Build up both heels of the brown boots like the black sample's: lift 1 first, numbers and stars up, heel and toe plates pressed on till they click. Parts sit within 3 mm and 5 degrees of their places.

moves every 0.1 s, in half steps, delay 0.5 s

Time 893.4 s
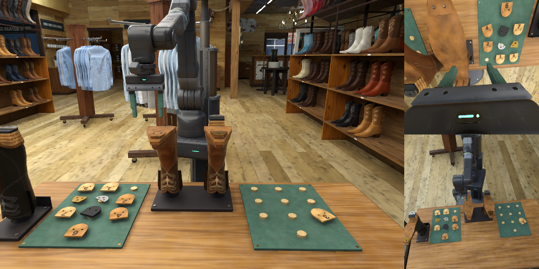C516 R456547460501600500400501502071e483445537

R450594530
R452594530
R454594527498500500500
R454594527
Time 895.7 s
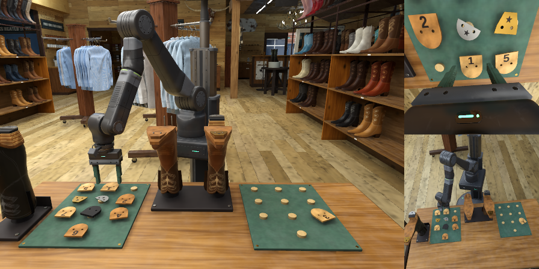C516 R411617485501600499400501502071e443474505

R502526502
R502518500
R502510502
hold
hold
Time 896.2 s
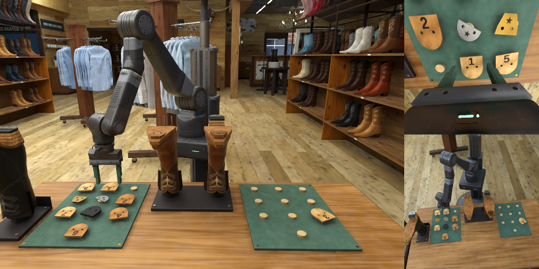C516 R411618485501600499400501502071e443474504

R500498500500500500476
hold
hold
R502498502
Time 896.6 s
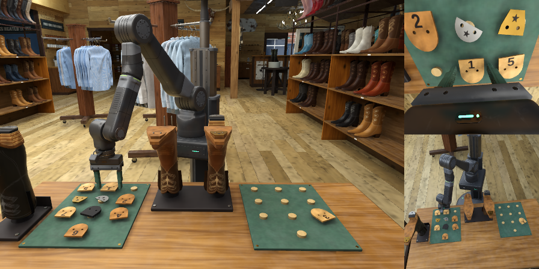C516 R411622485501600500400501502071e442478501

hold
hold
R502494502
R502474502
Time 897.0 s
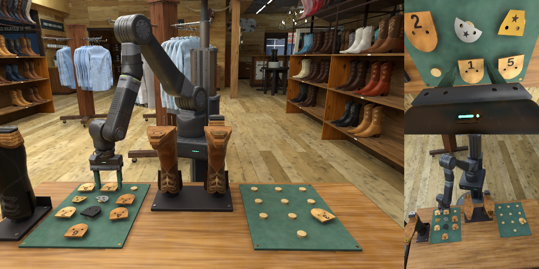C516 R411622484501600500400501502071e442478501

R504450500
R514422499
R526402496
R538394495
R546396495502500500500
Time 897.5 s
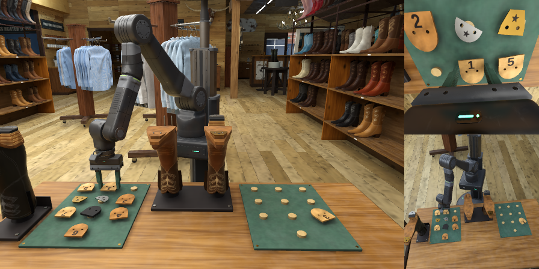C516 R411622485501600500400501502057e442477502

R550400494
R552402494
R554402494
R556402494
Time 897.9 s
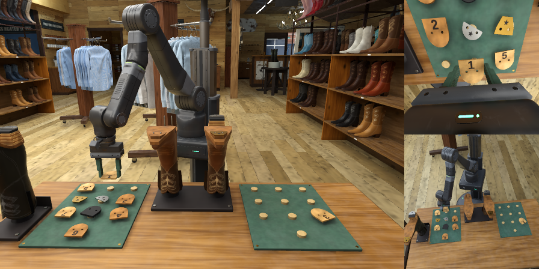C516 R414607484500600499400500502057e449466510

R558402494
R560404492
R562406492
R566412491
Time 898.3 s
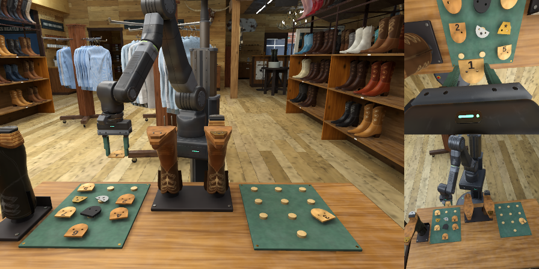C516 R424585483500600500400500502057e464453523

R568424491
R566440493
R556462494
R542480495
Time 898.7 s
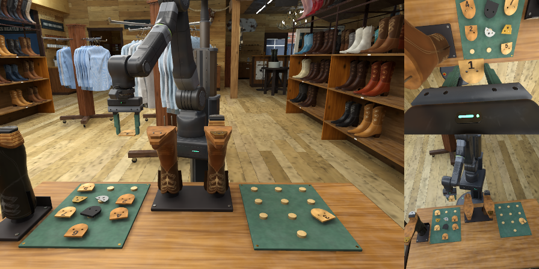C516 R436564481500600500400500502057e476445539

R522492496
R508498499
hold
hold
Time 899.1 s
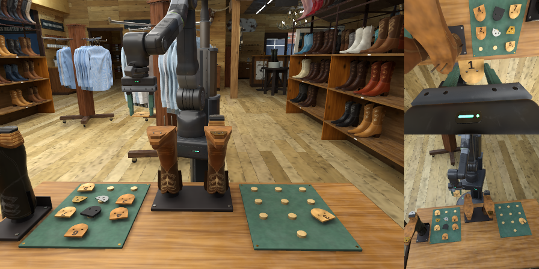C516 R450548479500600500400500502057e483441551

hold
hold
R498500502
hold
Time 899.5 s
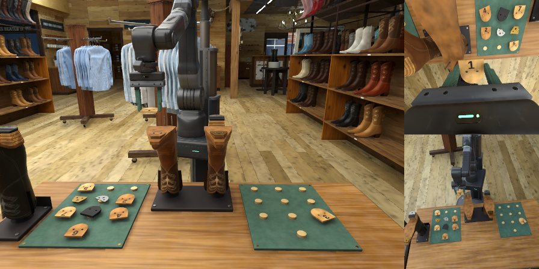C516 R456545479500600500400500502057e485441553

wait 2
R518496501
R540492499
R562490500
R570496501500502498500
R554514500
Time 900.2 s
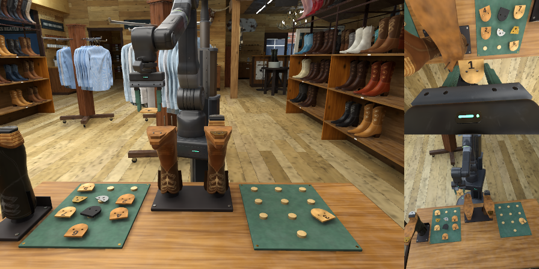C516 R456545479500600500400500502057e485441553

R530532500
R512534499
R504526502
R500514502
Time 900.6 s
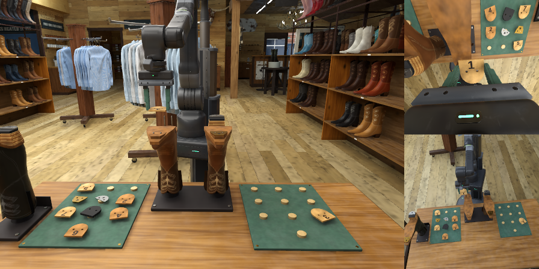C516 R465544478500600500400500502057e487441556

hold
hold
R498500500
R498502500
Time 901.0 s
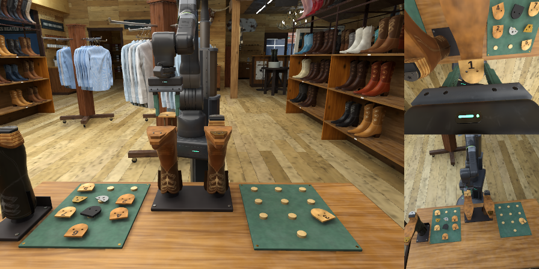C516 R471550478501600500400501503057e488441554

R500514500
R500526502
R500534502
R500536500
R500530500
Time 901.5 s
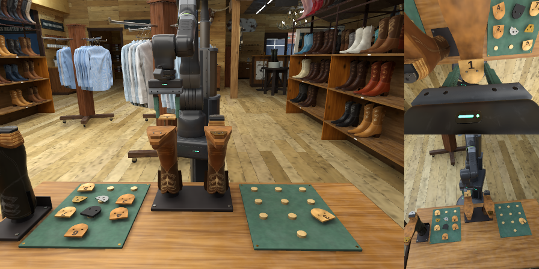C516 R471551478501600500400501503057e488441553

R500520502500500500510
R500510502
hold
hold
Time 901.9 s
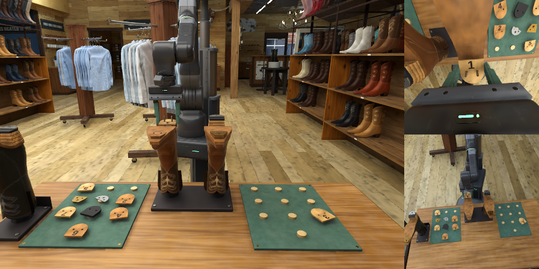C516 R471557478501600500400501503057e488441550

hold
hold
R500494500
R500472500
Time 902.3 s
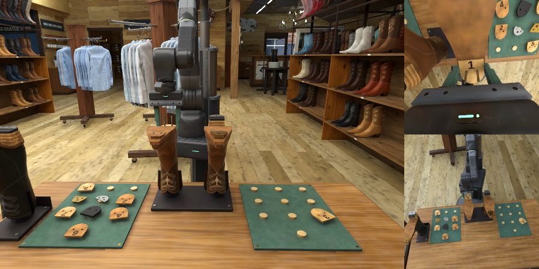C516 R471561478501600500400501503059e488442546

R498448500500500500503
R494428498
R484422495
R454440479
R427472465
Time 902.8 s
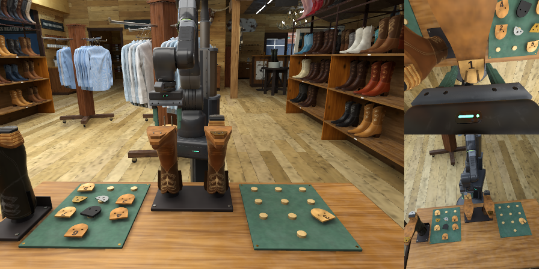C516 R471560478501600501400501503067e488442546

R411508456500500500500
R409534460
R422560470
R436580479498502502500
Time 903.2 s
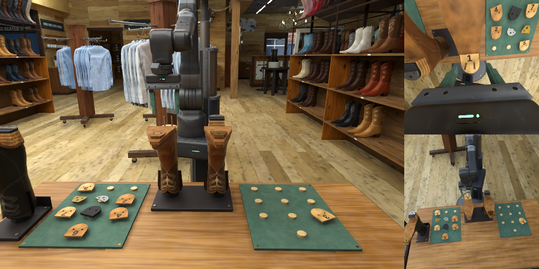C516 R469545477501600500400501502070e487441554

R451596486
R459602491
R466606494
R470606496
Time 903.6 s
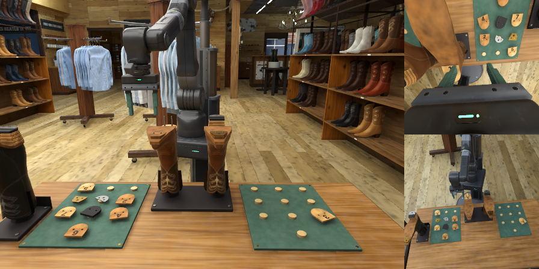C516 R450548468502600500400502503070e483443544

R474606496
R476606496
R479606493498502500500
R485604493
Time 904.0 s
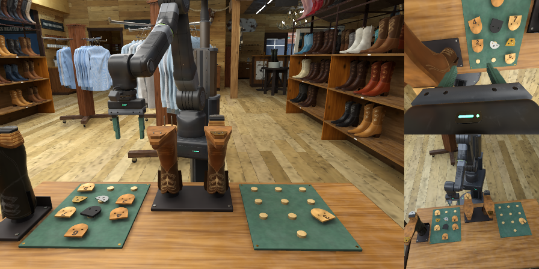C516 R440569465501600500400501503070e475449528

R493598492
R499588492
R503568492
R506548494
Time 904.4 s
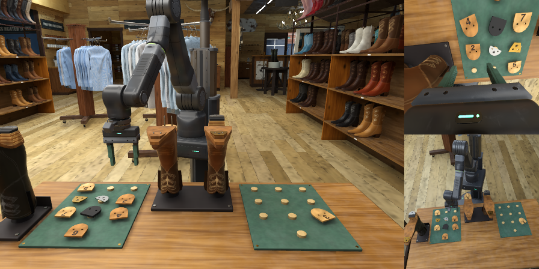C516 R434592464501600500400501503070e468459512

R504524498
hold
hold
hold
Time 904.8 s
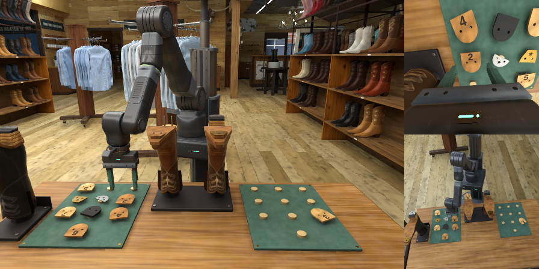C516 R432612462501600500400501504070e462471498

hold
hold
hold
hold
R500510502500500502500
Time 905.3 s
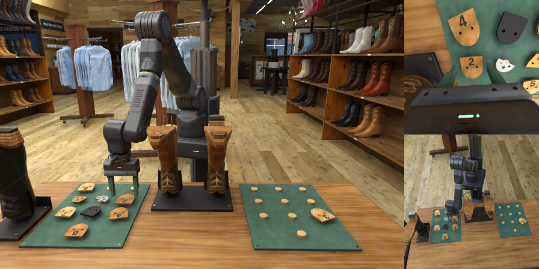C516 R433617461501600499400501504070e461476493

R500522502502500502500
R502524502
R500518500
R500510502
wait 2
R502498502500500500476
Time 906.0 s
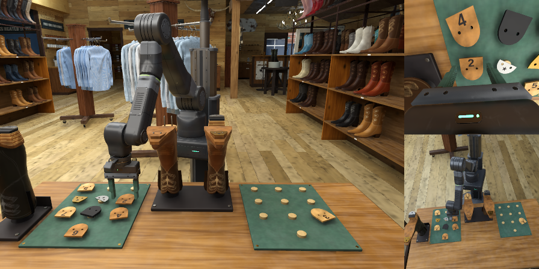C516 R433620461500600500400500504070e461478492

hold
hold
hold
hold
hold
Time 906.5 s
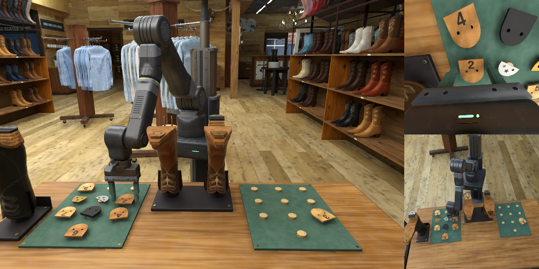C516 R433622461500600500400500504070e460480490

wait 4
R500494500
R498476502
R498450504
R495422510
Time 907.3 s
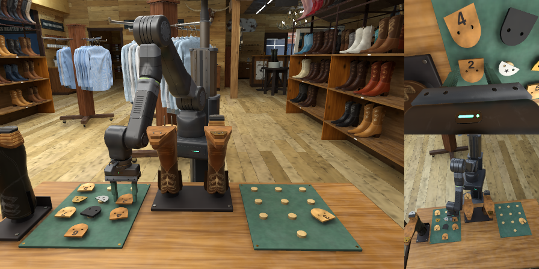C516 R433622461500600500400500504057e460480490

R493402515
R497394520
R506392522
R516392521500498500500
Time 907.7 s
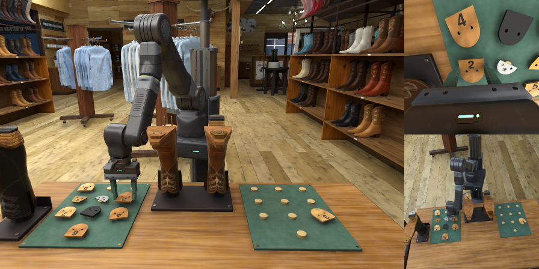C516 R433619461500600500400500504057e460478491

R525394518
R531396518
R533396518
R534396520
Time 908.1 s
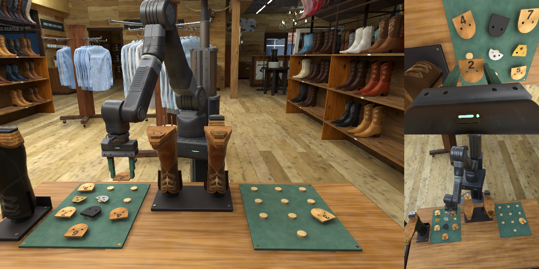C516 R432598464500600500400500504057e464465504

R536398521500498500500
R544400521
R552406522
R570424523
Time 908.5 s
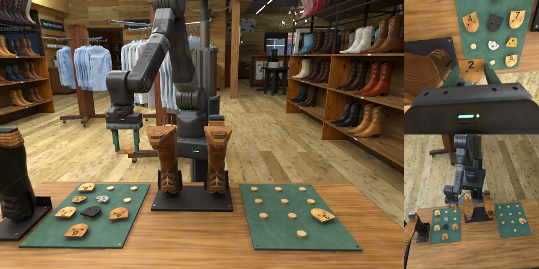C516 R437576468500600500400500503057e472452521

R584446524
R590476522
R583500516
R565510511
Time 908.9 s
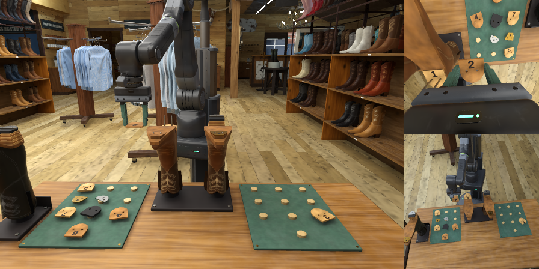C516 R446554472500600499400500502057e480444539

R545510509
R522506504
hold
hold
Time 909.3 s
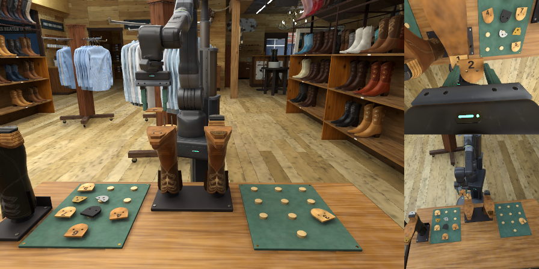C516 R463545477499600500400499502057e486441554

R500500500
hold
hold
R500510502
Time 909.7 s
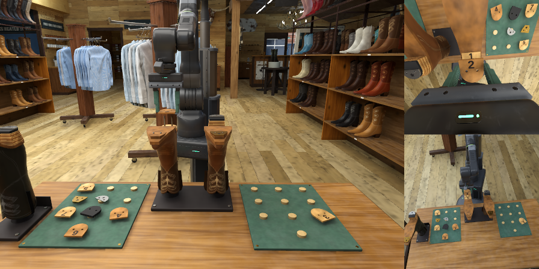C516 R471546478500600500400500502057e488440556

R500520502498498500500
R500522502
R500516500
R500510500
hold
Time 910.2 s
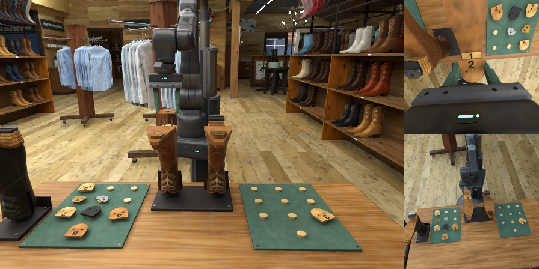C516 R471546478500600500400500502057e488440556

hold
hold
R500520502
R500538502
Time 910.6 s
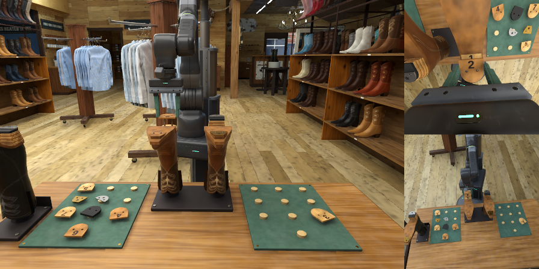C516 R471551478500600499400500502057e488441554

R500542500
R500532500500500500510
R500518502
hold
hold
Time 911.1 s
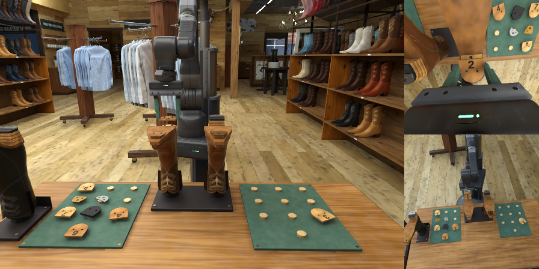C516 R471554478500600499400500502057e488441553

hold
hold
R500494500
R500472500
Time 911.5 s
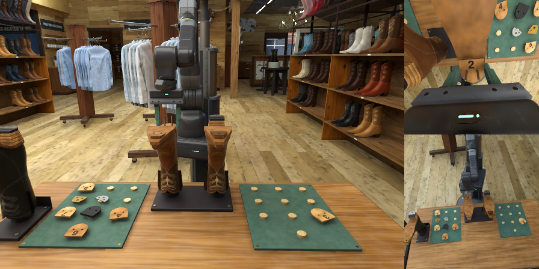C516 R471560478500600499400500502057e488442548

R502448500
R512434499500500500503
R528434496
R561454488500498500500
R591478481
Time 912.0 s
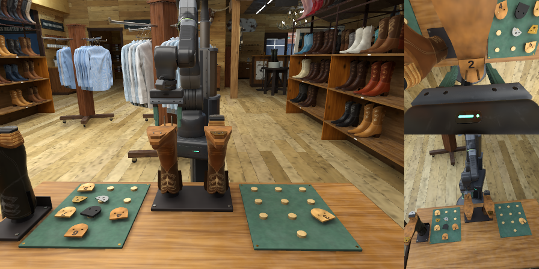C516 R471559478500600499400500502067e488442548

R607494478500496500500
R611498478500492500500
R611502478500490500500
R611504478500490498500
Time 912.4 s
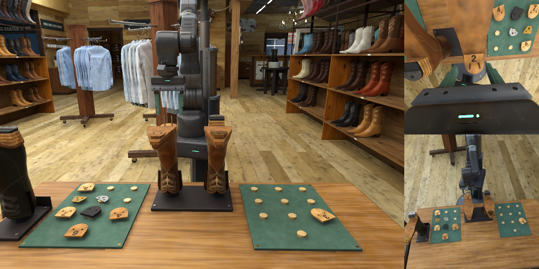C516 R474547478500600499400500502067e488440556

R609508478502488498500
R609512476502488498500
R606520474500486498500
R604526472500486498500
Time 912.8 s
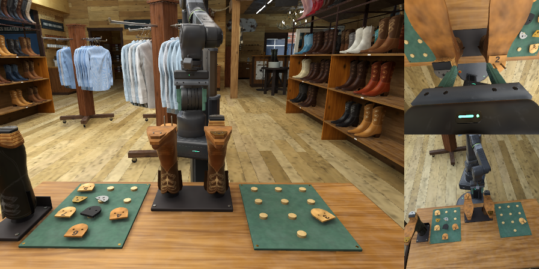C516 R495544473499600499400499498070e492441555

R600538473500486498500
R596550471500484498500
R588560470500484498500
R580568468500486498500
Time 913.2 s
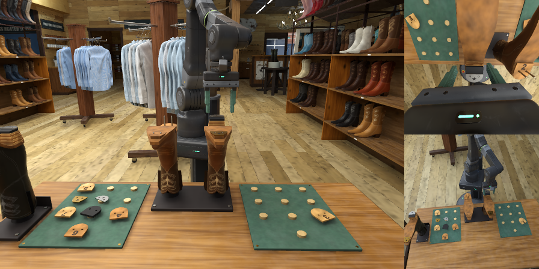C516 R519545469499600500401499490070e499442547

R572576467500486498500
R570582467500488498500
R568582467498488498500
R566582467498488498500
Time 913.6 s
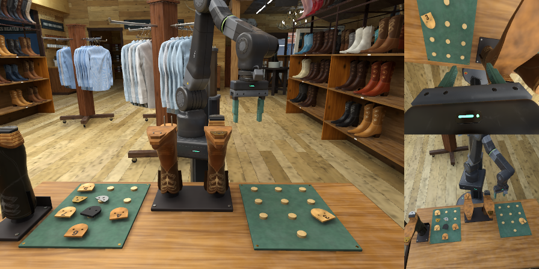C516 R541553463499600500402499479070e510447536

R566582467500490498500
R566582467500492498500
R568582467498494498500
R568582469498496498500
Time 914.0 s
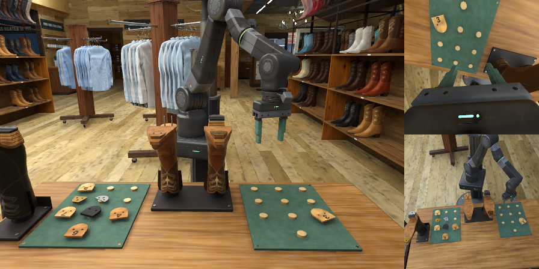C516 R557569455500600500405500470070e524457524

R566582469500496500500
R566580467
R562576469
R554568474
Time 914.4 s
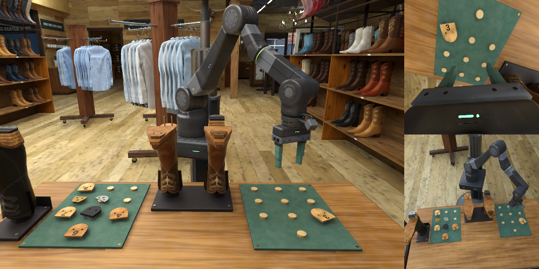C516 R572586448500600500407500462070e537470513

R543552479
R529536486
R514518493
hold
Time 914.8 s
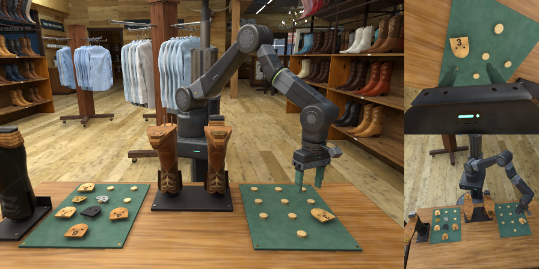C516 R587604441500600501408500460070e550488504

hold
hold
R500498502
hold
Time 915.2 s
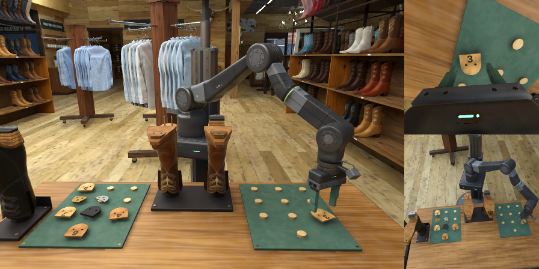C516 R596616436500600501408500460070e557502500

R500504502
R498518500
R498524500
R498522502
R500512502
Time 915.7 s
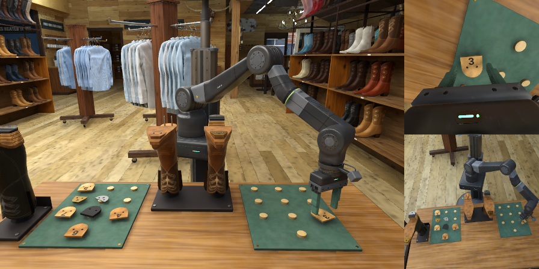C516 R597617436500600500408500460070e557503499

hold
hold
R498498502500500500476
hold
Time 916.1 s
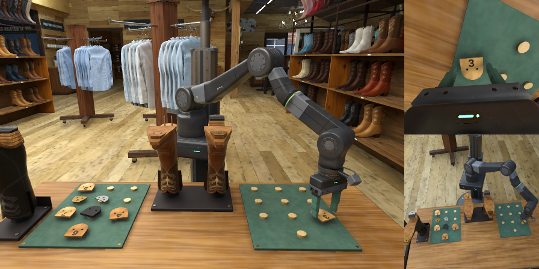C516 R597620436500600500408500460070e558506499

hold
hold
R498494502
R496474502
R492448505
